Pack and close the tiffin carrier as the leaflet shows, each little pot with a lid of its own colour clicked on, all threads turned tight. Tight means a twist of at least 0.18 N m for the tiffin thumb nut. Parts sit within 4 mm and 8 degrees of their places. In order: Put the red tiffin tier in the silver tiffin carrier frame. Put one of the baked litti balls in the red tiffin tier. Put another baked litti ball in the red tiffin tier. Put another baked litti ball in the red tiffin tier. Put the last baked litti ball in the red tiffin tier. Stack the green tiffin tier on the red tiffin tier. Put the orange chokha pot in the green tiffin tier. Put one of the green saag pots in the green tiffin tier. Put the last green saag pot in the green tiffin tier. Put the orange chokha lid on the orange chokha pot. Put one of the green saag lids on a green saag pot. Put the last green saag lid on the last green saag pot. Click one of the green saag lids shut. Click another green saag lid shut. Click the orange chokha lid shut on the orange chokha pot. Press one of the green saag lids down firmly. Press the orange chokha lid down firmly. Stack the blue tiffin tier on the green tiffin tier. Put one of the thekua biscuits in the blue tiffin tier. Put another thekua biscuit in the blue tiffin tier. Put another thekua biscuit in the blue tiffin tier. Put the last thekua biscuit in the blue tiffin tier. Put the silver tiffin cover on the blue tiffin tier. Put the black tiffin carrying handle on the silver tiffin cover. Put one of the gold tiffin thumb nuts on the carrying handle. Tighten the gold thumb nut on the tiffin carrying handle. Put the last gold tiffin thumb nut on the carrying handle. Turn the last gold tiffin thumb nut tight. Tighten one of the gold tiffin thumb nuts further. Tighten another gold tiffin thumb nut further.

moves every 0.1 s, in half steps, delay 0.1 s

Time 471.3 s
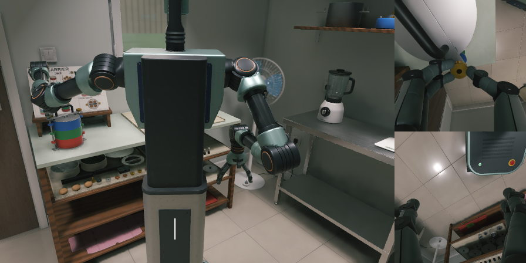C522 R546668516500600500400500495126t500425646i512574647m488574647e567599440 L312618579500600500532500405016t500517644i512484645m488485646e353576512

Lt500478489i500516493m500517493
Lt500492497i500506498m500506498
Lt500501500i500499500m500499500
Lt500502500i500498500m500498500
Lt500502500i500497500m500497500
hold
Li500499500m500499500
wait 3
L501498497500492500500
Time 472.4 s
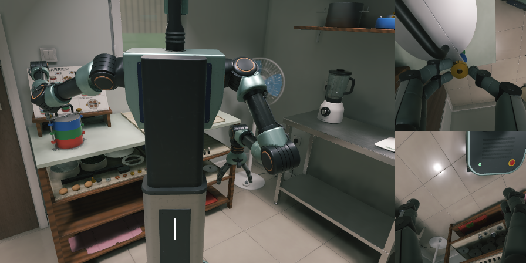C522 R546668516500600500400500495126t500425646i512574647m488574647e567599440 L312618579500600500532500405023t500521645i512481645m488481646e353576513

L502498499500454500500
L504496500501412502500m500499500
L504496500501394502500
L502496499500390500500
L502498499500388500500m500499500
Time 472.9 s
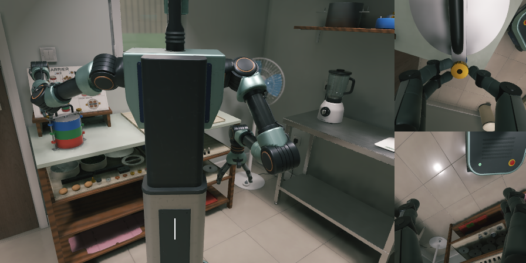C522 R546668516500600500400500495126t500425646i512574647m488574647e567599440 L313618579500600500583500444024t500521645i512481645m488481646e353576512

L503498501500388500500
L503498501500388500500
L503496501500396500500
L502496499500438500500
L502496499500476500500i500499500
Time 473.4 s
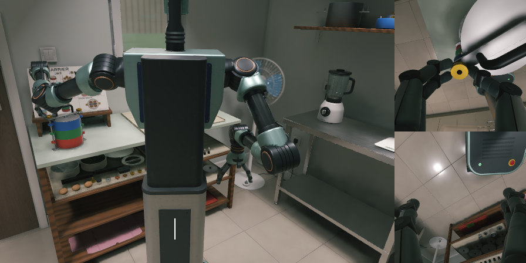C522 R546668516500600500400500495126t500425646i512574647m488574647e567599440 L313617579500600500593500538024t500521645i512481645m488480646e353576514

Lt500501500m500499500
L503498498
Li500499501
Lt500497501i500502501m500503501
Li500503501
L503498498t500499500i500501500m500501500
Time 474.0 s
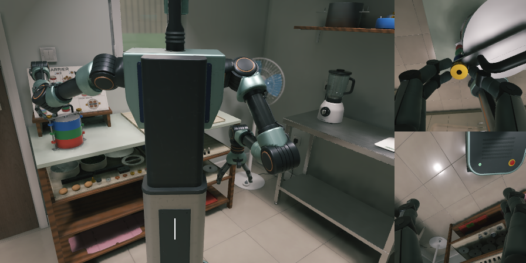C522 R546668516500600500400500495126t500425646i512574647m488574647e567599440 L313618579500600500591500542022t500520646i512481646m488481647e353576514

Lt500493497i500506498m500505498
L503498498501508502500t500487495i500510497m500510497
L502498496501548502500t500490496i500508497m500508497
L502496496500590500500t500489496i500509497m500510497
L502496496500606500500i500508497m500509497
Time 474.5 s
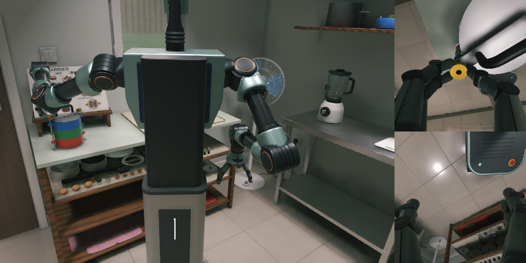C522 R546668516500600500400500495126t500425646i512574647m488574647e567599440 L313618579500600500600500508018t500518644i512483646m488482646e353577513

L502496496500610500500t500488496i500509497m500510497
L501496495500614500500t500487495i500510497m500511497
L500496496500612500500t500486494i500511496m500512496
L501496497500612500500m500511496
L501496497500602500500t500487495i500510497
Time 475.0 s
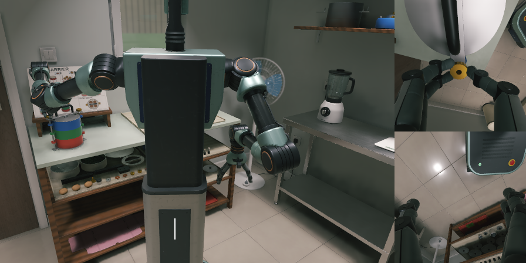C522 R546668516500600500400500495126t500425646i512574647m488574647e567599440 L313618579500600500565500424017t500517645i512484646m488483646e353576512

L501498497500564500500t500488495i500509497m500510496
L501498497500522500500t500489496m500509497
L501496497500504500500i500508497
hold
Lt500492497i500506498m500506498
Lt500497499i500502499m500502499
